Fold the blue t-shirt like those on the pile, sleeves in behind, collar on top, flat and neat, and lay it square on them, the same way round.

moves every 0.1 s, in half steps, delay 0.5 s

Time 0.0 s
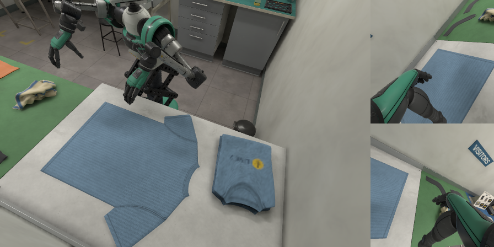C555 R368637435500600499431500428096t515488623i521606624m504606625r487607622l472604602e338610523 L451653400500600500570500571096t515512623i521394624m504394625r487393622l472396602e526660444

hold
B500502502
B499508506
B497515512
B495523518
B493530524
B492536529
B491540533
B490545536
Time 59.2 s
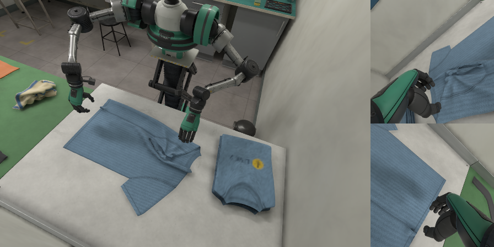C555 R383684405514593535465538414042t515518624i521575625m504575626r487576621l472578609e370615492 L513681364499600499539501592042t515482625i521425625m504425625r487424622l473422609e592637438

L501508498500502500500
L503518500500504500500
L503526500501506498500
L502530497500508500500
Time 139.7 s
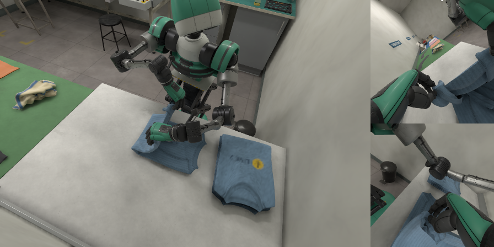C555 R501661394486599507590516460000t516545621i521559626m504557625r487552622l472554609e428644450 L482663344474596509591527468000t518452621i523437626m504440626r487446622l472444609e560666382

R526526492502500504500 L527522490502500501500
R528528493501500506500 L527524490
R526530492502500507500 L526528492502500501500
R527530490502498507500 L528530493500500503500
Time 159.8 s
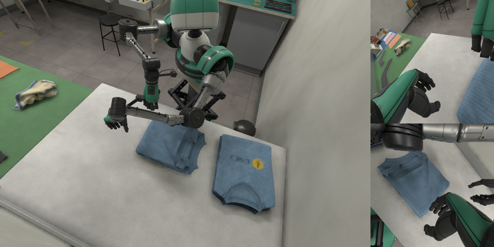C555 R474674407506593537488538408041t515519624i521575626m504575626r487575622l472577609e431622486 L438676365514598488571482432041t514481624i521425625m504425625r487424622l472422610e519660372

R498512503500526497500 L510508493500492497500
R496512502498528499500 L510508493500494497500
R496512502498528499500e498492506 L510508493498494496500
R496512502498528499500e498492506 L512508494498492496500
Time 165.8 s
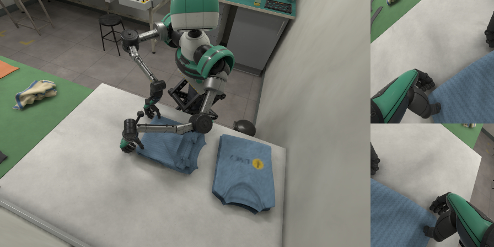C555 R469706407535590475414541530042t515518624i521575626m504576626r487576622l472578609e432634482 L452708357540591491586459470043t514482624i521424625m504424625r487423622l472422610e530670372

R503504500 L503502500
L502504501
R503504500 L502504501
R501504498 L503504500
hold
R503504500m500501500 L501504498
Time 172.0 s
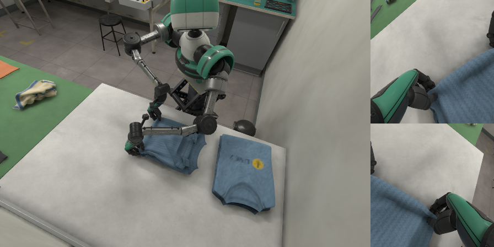C555 R475709405534591475414541530004t516540623i521560625m504559624r487556622l472557609e436637478 L457710355540591492586460470002t517458623i523440626m505441626r487446622l473446609e536672371

R500444500t502521491i500486495m500494498e514482515 L500444503m500511495e496448509
R500452500t501513495i500490497m500496499e513478512 L499452502l500501500e497450510
R500458500t500511496e513476510 L500458500e497452510
R500458500r500499499e513474510 L500458500e497452510
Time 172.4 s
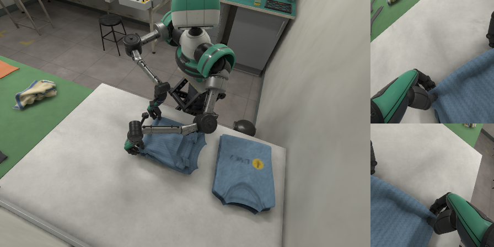C555 R475704405534591475414540530004t516541623i521560625m504559624r487556622l472557609e437638481 L457705355540591492586460470002t517458623i523440626m505442625r488446622l473446609e536666373

R502458501e513474510 L500458500r500502500e497454510
R502458501t500513495e513474510 L500458500e498454509
R500460500e512474507 L500460500e498454509
R500460500e512472507 L499460502e498454509
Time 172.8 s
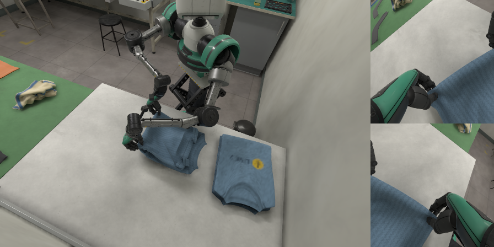C555 R475693405534591475414540530005t517540623i522561625m505560625r487555622l472557609e440633483 L457694355539591491587460470002t517458623i522440626m504442625r488447622l473446609e535655375

R502460501e512474507 L499460502e498454509
R502458501e512474507 L502458501e498454509
R500458500e512474507 L502458501e497454508
R500460500e514474505 L500460500e497454508
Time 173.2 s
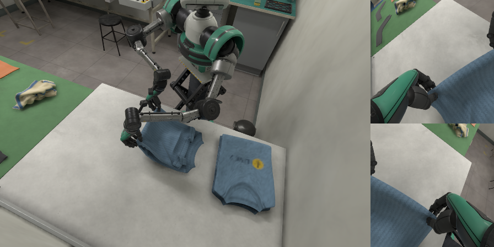C555 R475684405534591475414540530005t517540623i521560625m505559625r487555621l472557609e442627485 L457685355539591491587460470002t517458623i522440626m504442625r488447622l473446609e534645377

R500460500e515478506 L500460500e497454508
R502458501e515480506 L500458500e496454509
R502458501e517482508 L500458500e496454509
R502466501e520484507 L502466501e496456509
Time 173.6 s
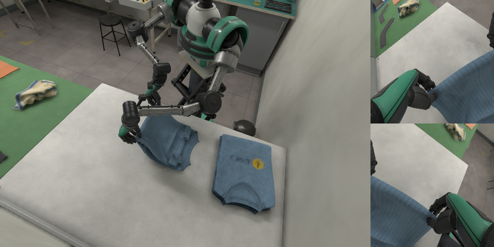C555 R475675405534591475414540530005t517540623i521560625m505559625r487555621l472557609e445621487 L457676355540591491586460470002t517458623i522440626m504442625r488448622l473446609e534635379

R500476500e518494506 L500476503e497466508
Re516510505
L500500500500500497500
hold
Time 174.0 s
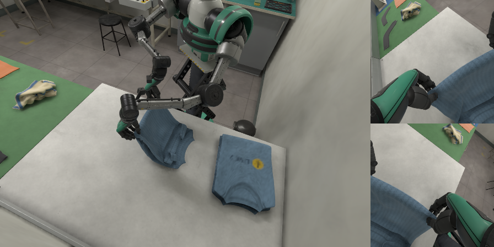C555 R475666405534591475414541530005t517540623i521560625m505559625r487555621l472557609e449617488 L457668355539591491586460470002t517458623i522440626m504442625r488448622l473446609e533626380

R500496500500498500500 L498494499500500500500
hold
R500496503500500500500
hold
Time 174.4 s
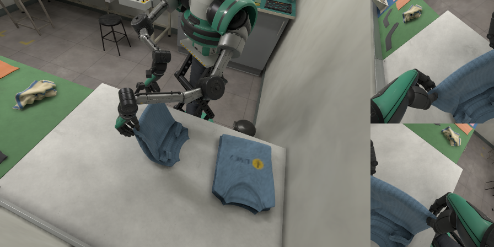C555 R475663405534591475414541530005t517540623i521560625m505559625r487555621l472557609e452617489 L457664355540591491586460470002t517458623i522440626m504442625r488448622l473446609e533621382

hold
hold
hold
R500496500 L500496500
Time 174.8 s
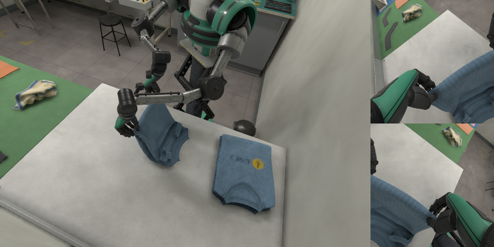C555 R475663405534591475414541530005t517540623i521560625m505559625r487555621l472557609e452618489 L457664355540591491586459470002t517458623i522440626m504442625r488448622l473446609e533621381

R503488500 L501486498
R504478501 L504476498
R504472501502502501500e492474491 L505470496500500503500
R503468500e486460489 L504468498
R501466498502500501500e484456491 L503466500
R501464498e487456490 L503464500502500501500
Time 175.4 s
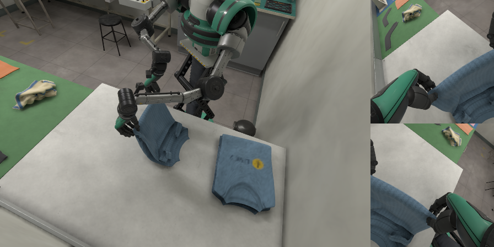C555 R475662405534591475414541530005t517540623i521560625m505559625r487555621l472557609e452617489 L457663355540591491586459470002t517458623i522440626m504442625r488448622l473446609e533621381

R503462500500500503500e488454489 L503462500500500503500
R503460500500500503500e490452490 L504460498500500503500
R503460500502500504500e493452490 L504460498500500503500
R501458498e494446488 L501458498502500504500
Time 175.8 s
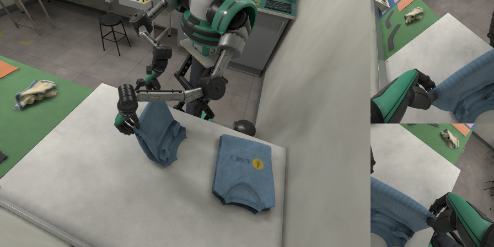C555 R476655405533591476413539531005t517540623i521560625m505559625r487555621l472557609e449611487 L458656354539592492587460470002t517458623i522440626m504442625r488448622l473446609e533619380

R500460500502498504500e494448491 L502460501502500504500
R498458499502498504500e497446490 L500458500502500504500
R498456499502500504500e499448494 L501456498502500504500
R497456500502500504500e501448496 L501456498502498504500
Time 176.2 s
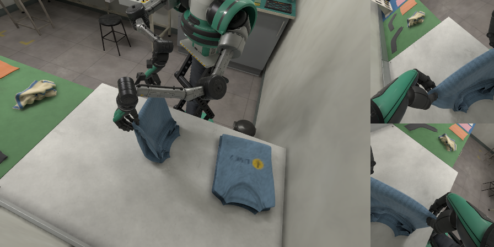C555 R476647404531592476413537531005t517540623i521560625m505559625r487555621l472557609e447601485 L458648354537593492588463470002t517458623i522440626m504442625r488448622l473446609e534617379

R494454501502496507500e501442496 L500454500502496507500
R489454502502494507500e502438497 L500456500502494507500
R483454502504492508500e502444504 L497456498502494507500e500492497
R476446502503492510500t500515494i499490497m500495498e501450506 L492444497503492510500
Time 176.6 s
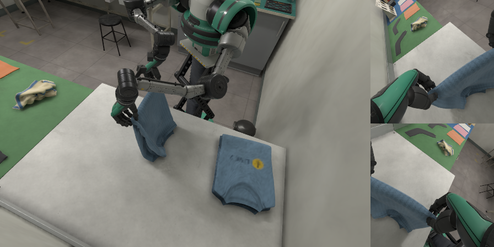C555 R476639404528593477411535531005t517540623i521560625m505559625r487555621l472557609e446590483 L458640354534594494589466469002t517458623i522440626m504442625r488448622l473446609e534615377

R474458505503490510500t500513495i499491497m500496498e497464510 L493458500503490510500
R472458504503488510500e497468510 L493456500502488511500
R469466504503488512500 L493466500502488511500
R466462502503488512500e500466510 L490462497503488512500
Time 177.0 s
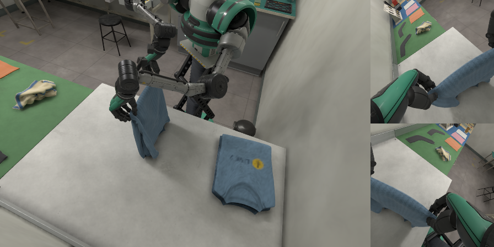C555 R473629404524595480409529528005t517540623i521560625m505559625r487555621l472557609e447577483 L458630353529596496591471472002t517457623i522440626m504442625r488448622l473446609e533612376

R469470502502488511500e500460513 L490472497503488512500
R470474503502488511500e499466514 L491476498503488512500
R468476503500490513500e498476513 L491476498502488511500
R466478502500490513500 L490478500500488513500
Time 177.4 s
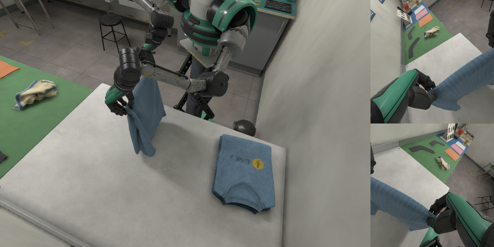C555 R467621406518597484405521521005t517540623i521560625m504559625r487555621l472557609e446570485 L456622354522598500595479479001t517457623i522440626m504442626r488448622l473446609e533610376

R467478500502488514500 L487478500500488513500
R466480502502488514500 L487478498500490513500
R464480501500488513500 L486480499500490513500
R463480500500488513500 L486482499500488513500
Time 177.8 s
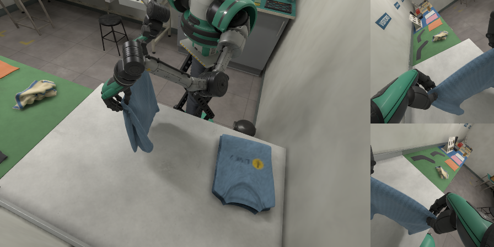C555 R459615406510599487401512513005t517540623i521560625m504559625r487555621l472557609e446564488 L453616353512599504599489488001t517457623i522440626m504442626r488448622l473446609e533610376

R463482500499488514500 L484482501500488513500
R460484500499488514500 L483482500499488514500
R460484500500488513500 L483484500499488514500
R461484498498490513500 L483486500499488514500
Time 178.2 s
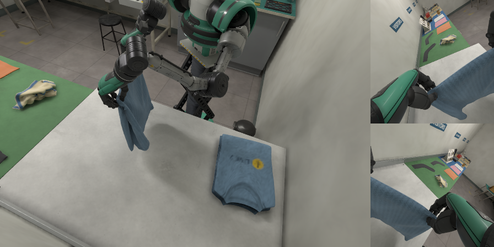C555 R452611406503599488400503505005t517540623i521560625m504559625r487555621l472557609e445561491 L450612353503600505600497495001t516457623i522440626m504441626r488448622l473446609e533611376

R461486498498490513500 L481486498499488514500i497522491
R461488498498488513500 L483488500500488513500
R458490499498488513500 L483490500499488512500
R460490497498488513500 L480490500498488513500
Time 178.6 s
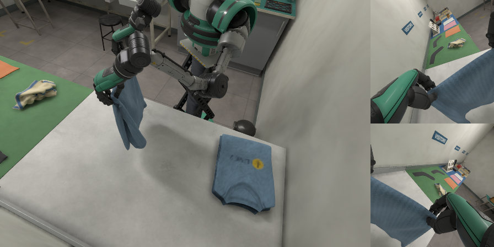C555 R444608406494599488400494496004t517540623i521560625m504559625r487555621l472557609e443559494 L446609353493600505600507504001t516457623i522439626m504441626r488448622l473446609e534613376

R461492498498488513500 L480490500498488513500
R461492498498490513500t500515494i500489496m500495498 L482492501498488513500
R461494498499490512500t500514495i500490497 L483494502497490510500
R464494498497490510500t499512496m500496499 L484496501497490510500
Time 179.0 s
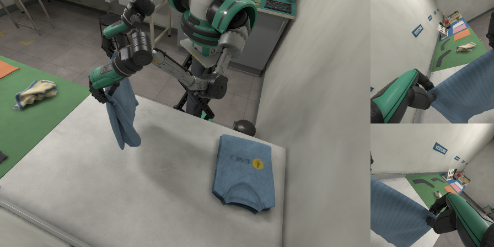C555 R434605405485598486402483487004t517540623i521560625m504559625r487555621l472557609e441558498 L441606352482598503598518513001t515457622i517439626m504441626r488448622l473446609e534615377

R467496498497490510500t499513495 L483496500497490510500
R467498498497490510500t499512495l500499500 L482496501497490510500
R467498498497492510500m500495498r500499500 L483498502497490510500
R470498497496492509500t499515494i499488496m500494498 L484498501497490510500
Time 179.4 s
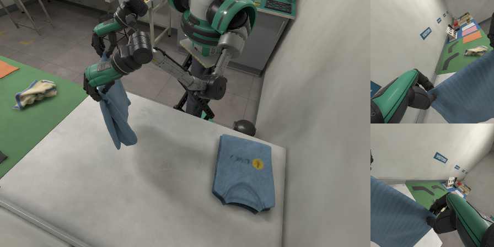C555 R426604405478596484405475480004t518541623i521561626m504559625r487555621l472557609e439558501 L437605353474597500595525520001t514457622i516439626m504441626r488448622l473446609e533617379

R474498498496492509500t499514495 L487498500497492508500
R476500499497494508500t499512496i499489497m500495498 L489498502497494508500
R486500499499496504500 L492500501
Rt499512495r500499500l501499500 L497500500499498502500
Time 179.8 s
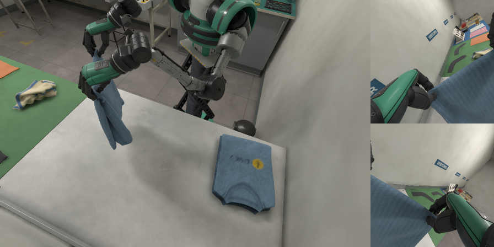C555 R418603404472594480409467474004t518541623i521561626m504559626r487555621l472556609e438559504 L433604353466594496590534527001t514457622i516439626m504441626r488448622l473446609e533619380

Rt499513495i500488496m500494498
R502496501r501498500
hold
hold
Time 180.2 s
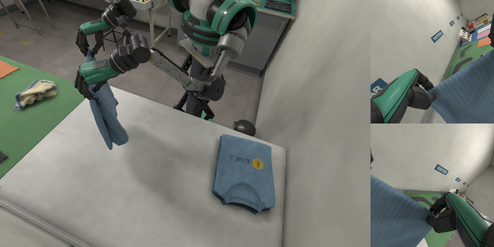C555 R413604403469592477412463470004t518541623i521561626m504559626r487554621l472556609e436560506 L430604353463592493588538529001t514457622i516439626m504441626r488448622l473446609e533621381

Rr500499500
R499498502
hold
hold
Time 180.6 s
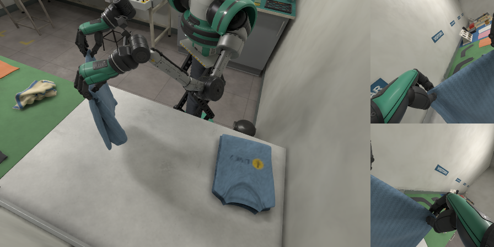C555 R413603403469592477412463470003t518541623i521561626m503558626r488553622l473555609e436560506 L430604352463592493588538529001t514457622i516439626m504441626r488448622l473446609e533621381

hold
hold
hold
hold
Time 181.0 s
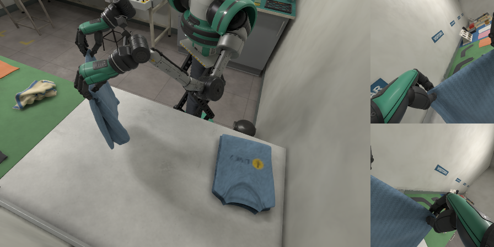C555 R413603403469592477412463470003t518541623i521561626m503558626r488553622l473555609e436560507 L430604352463592493588538529001t514457622i516439626m504441626r488448622l473446609e533621381

hold
hold
hold
hold
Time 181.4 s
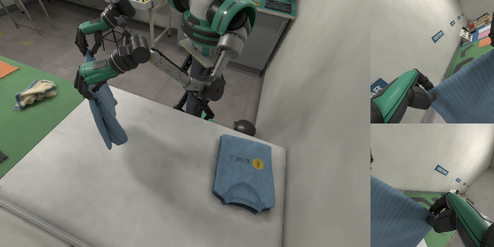C555 R413603403469592477412463470003t518541623i521561626m503558626r488553622l473555609e436560507 L430604352463592493588538529001t514457622i516439626m504441626r488448622l473446609e533621381

hold
hold
B500501502
B501502512
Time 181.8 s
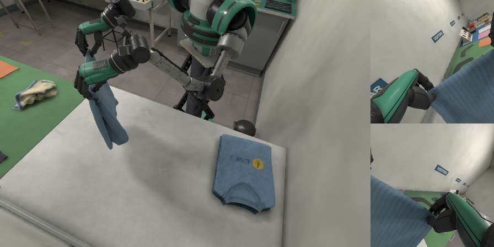C555 R413603403469592477412463470003t518541623i521561626m503558626r488553622l473555609e436560507 L430604352463592493588538529001t514457622i516439626m504441626r488448622l473446609e533621381

B502504525
B503507539
B504510550
B505511561
B506512569
R502498501 B506513574
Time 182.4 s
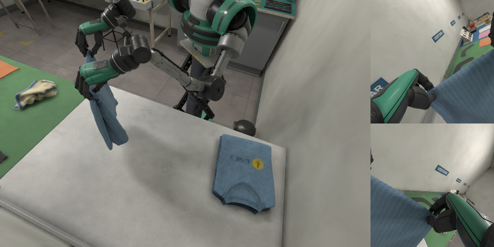C555 R415603400469592476413463468003t518541623i521561626m503558626r488553622l473555609e436560502 L434604350463592492587538531001t514457622i516439626m504441626r488448622l473446609e537621381

B506514577
B506514577
B506514575
B505513570
